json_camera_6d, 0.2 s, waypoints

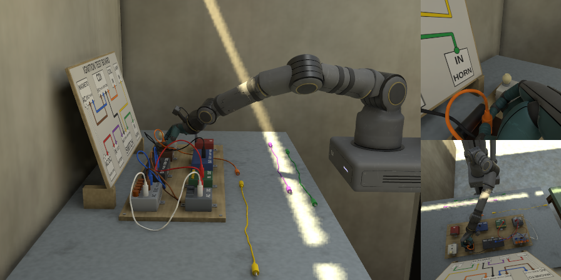R -152 17 1541, -66 74 10, -16 -27 95, 3, tips 16 27 91, 16 48 93, 5 37 53. Base. Camera 470, 1 -97 -26
{"arm": {"position": [-0.152, 0.017, 1.541], "rotation": [-0.731, -0.614, -0.298, -0.159, -0.271, 0.949], "gripper": 0.003, "thumb": [0.016, 0.027, 0.091], "index": [0.016, 0.048, 0.093], "middle": [0.005, 0.037, 0.053]}, "base": [0.000, 0.000, 0.000]}

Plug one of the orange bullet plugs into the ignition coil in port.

{"arm": {"position": [-0.152, 0.017, 1.541], "rotation": [-0.730, -0.614, -0.298, -0.159, -0.272, 0.949], "gripper": 0.000, "thumb": [0.015, 0.034, 0.087], "index": [0.016, 0.044, 0.088], "middle": [0.005, 0.037, 0.057]}, "base": [0.000, 0.000, 0.000]}
